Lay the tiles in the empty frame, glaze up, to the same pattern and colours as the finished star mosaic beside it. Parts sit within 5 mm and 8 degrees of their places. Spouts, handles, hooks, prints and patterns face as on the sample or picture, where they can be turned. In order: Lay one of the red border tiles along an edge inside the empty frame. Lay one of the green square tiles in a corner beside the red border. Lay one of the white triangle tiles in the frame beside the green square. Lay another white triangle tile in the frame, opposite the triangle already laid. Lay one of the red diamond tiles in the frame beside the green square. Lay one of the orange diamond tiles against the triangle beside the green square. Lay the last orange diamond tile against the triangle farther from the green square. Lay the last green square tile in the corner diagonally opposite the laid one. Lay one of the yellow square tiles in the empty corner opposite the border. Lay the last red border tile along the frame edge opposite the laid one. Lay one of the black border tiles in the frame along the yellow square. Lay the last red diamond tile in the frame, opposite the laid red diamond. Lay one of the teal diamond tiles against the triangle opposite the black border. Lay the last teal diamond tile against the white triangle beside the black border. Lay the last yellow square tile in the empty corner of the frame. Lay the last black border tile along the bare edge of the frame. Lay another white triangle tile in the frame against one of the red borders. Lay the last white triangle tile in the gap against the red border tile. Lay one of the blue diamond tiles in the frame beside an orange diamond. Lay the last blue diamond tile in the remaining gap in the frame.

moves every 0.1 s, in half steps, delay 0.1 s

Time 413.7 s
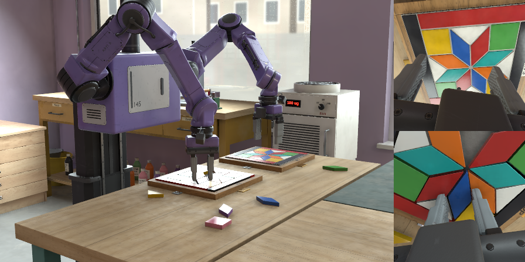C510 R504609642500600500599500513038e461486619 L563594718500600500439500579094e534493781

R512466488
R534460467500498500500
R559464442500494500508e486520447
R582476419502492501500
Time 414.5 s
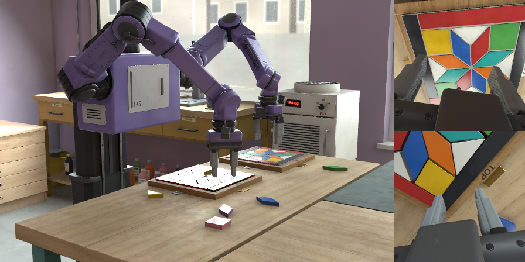C510 R522602626500600501598500519046e459493607 L563594718500600500439500579094e534493781

R610500391498486499500
R607506397498486499500
R598514405498488499500
R579524424498490499500
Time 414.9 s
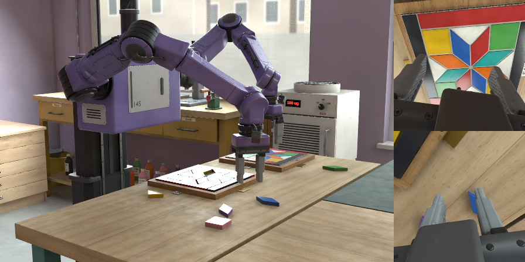C510 R539602609499600500597501526046e465505604 L563594718500600500439500579094e534493781

R557530445499492497500
R535524470499494497500
R516516486
hold
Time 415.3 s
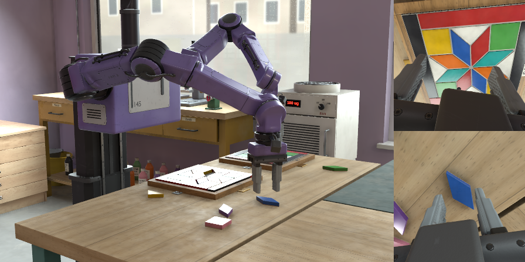C510 R548606601499600500595500530046e471517605 L563594718500600500439500579094e534493781

R503502499
hold
hold
R502514501
R499528502
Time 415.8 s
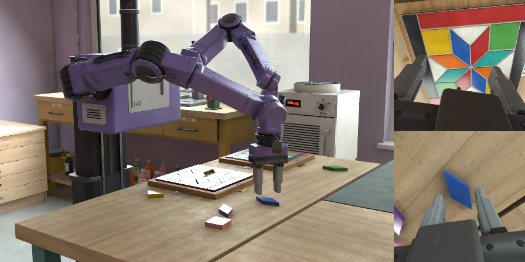C510 R549607601500600500595500531046e472518605 L563594718500600500439500579094e534493781

R499534502
R499530502
R500518500
hold
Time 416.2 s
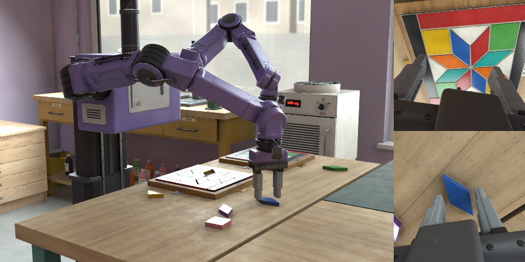C510 R549611601500600500595500531046e472521605 L563594718500600500439500579094e534493781

R500504500
R500502500500500500482
hold
hold
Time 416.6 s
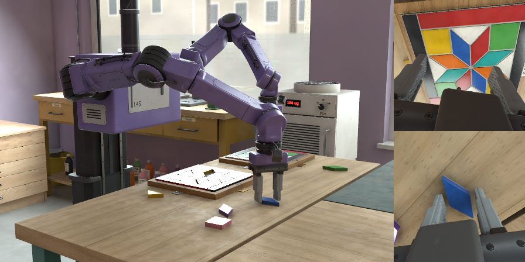C510 R549612601500600500595500531032e473521605 L563594718500600500439500579094e534493781

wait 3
Re496510491
Re492518483
Re488526477
Re485530475
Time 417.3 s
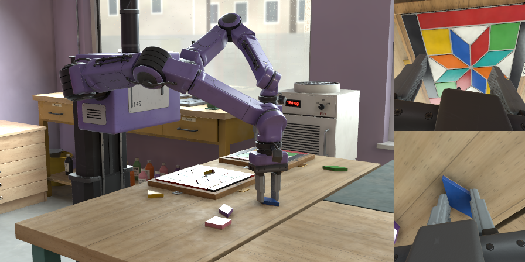C510 R549612601500600500595500530032e472522605 L563594718500600500439500579094e534493781

R500492500e485528475
R500476500e489506484
R494456510500504500500e487478487
R480442532500512500500e481448489
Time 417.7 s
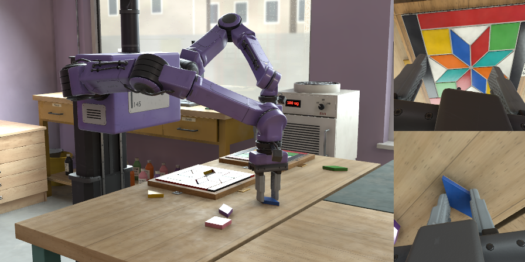C510 R549611601500600500595500531032e470526601 L563594718500600500439500579094e534493781

R464442560500522500500e472430488
R447458587500534500500e472424492
R436476606502542501500
R428490618502548501500
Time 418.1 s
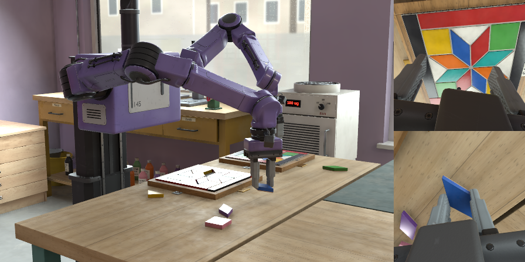C510 R545603608501600500598500522032e467517599 L563594718500600500439500579094e534493781

R425498620501550503500
R424500622501550503500
R424500622501550503500e497436543
R424500622502550501500e499438551
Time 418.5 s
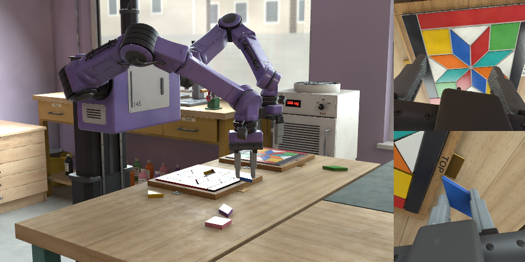C510 R534602626500600500600500496032e464506602 L563594718500600500439500579094e534493781

R424500622500550500500e503440560
R424500622500552500500
R427502620502552501500
R431506615502552501500e509454578
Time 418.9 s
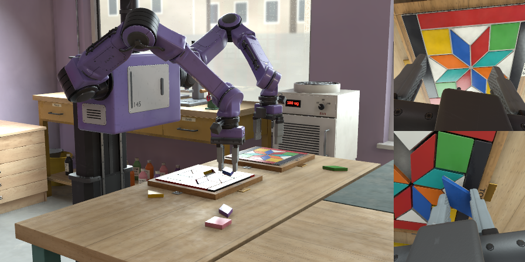C510 R522602645501600500595499470032e464496611 L563594718500600500439500579094e534493781

R438512598502548501500e511470567
R452520576501540503500
R466522552500530500500
R480516530500518500500
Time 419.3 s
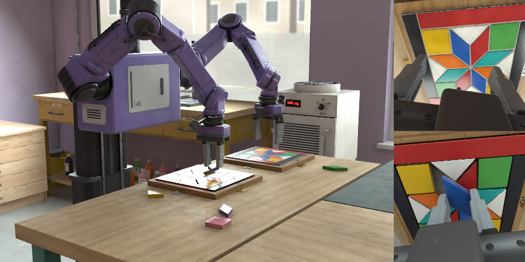C510 R513603661500600500584500446032e466490622 L563594718500600500439500579094e534493781

hold
hold
hold
hold
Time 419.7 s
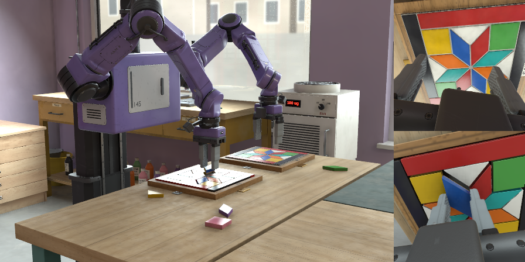C510 R510605665500600500580500440032e467489626 L563594718500600500439500579094e534493781

R500506500
R497510501
R497516501
R498516499
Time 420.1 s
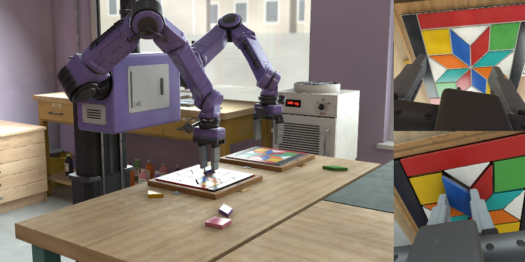C510 R510606665500600500580500440032e467489626 L563594718500600500439500579094e534493781

R500516500
R500512500
hold
hold
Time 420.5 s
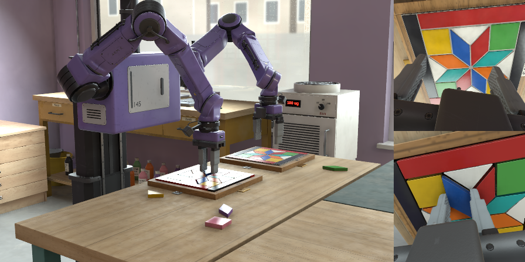C510 R510608665500600500580500440032e468490627 L563594718500600500439500579094e534493781

hold
hold
R500500500500500500510
R500500500500500500506
hold
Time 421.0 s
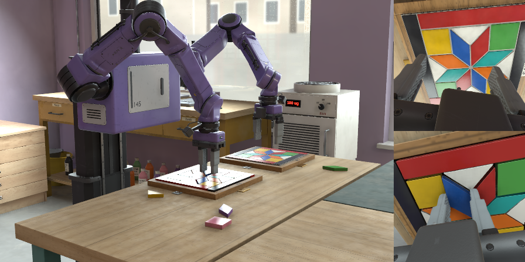C510 R510609665500600500580500440042e469491627 L563594718500600500439500579094e534493781

hold
R499490497
R497474493
R491458476
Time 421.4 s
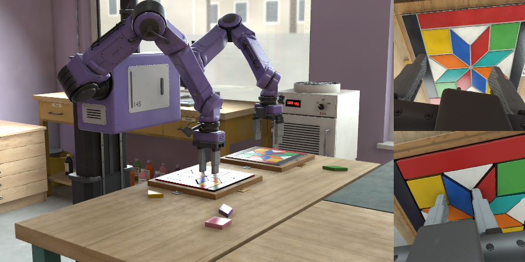C510 R510608665500600500580500440038e469490627 L563594718500600500439500579094e534493781

R479446450
R468446422502502501540
R456450396500500500540e420468416
R449456380500500500540
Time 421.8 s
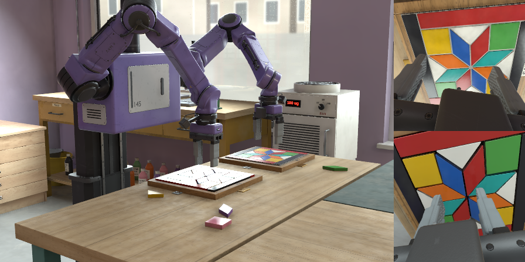C510 R507600657500600500580500439064e462486622 L563594718500600500439500579094e534493781

R447460372499500502516
R444462368
R444464368
R444464368e382500424
